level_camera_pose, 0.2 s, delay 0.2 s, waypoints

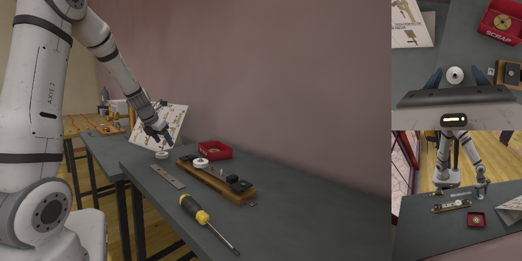R -137 249 806, 32 85 42, 79 1 -61, 72. Camera 1170, 0 24 97, 100 0 0
R466562452532585542579501439072

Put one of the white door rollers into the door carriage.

R462564451531585542580501440072
